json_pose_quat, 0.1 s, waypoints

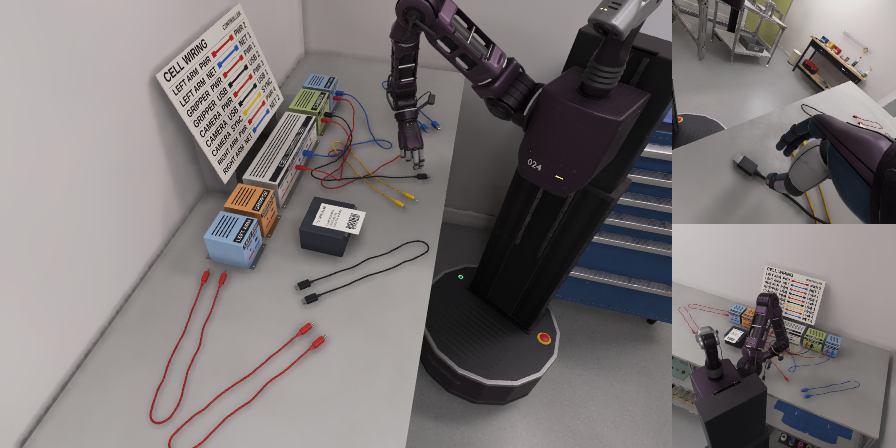R 188 -318 67, -11 8 -99, 60 80 0, 30, tips 12 18 105, 20 61 106, 5 61 105, -8 34 55, -18 33 50. Base. Camera 993 237 831, -45 -51 -73, -74 67 0
{"arm": {"position": [0.188, -0.318, 0.067], "rotation": [0.068, -0.315, -0.946, -0.022], "gripper": 0.030, "thumb": [0.012, 0.018, 0.105], "index": [0.020, 0.061, 0.106], "middle": [0.005, 0.061, 0.105], "ring": [-0.008, 0.034, 0.055], "little": [-0.018, 0.033, 0.050]}, "base": [0.000, 0.000, 0.000]}

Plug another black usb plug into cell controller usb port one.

{"arm": {"position": [0.175, -0.310, 0.048], "rotation": [0.066, -0.308, -0.949, -0.022], "thumb": [0.013, 0.018, 0.105], "little": [-0.018, 0.033, 0.049]}, "base": [0.000, 0.000, 0.001]}
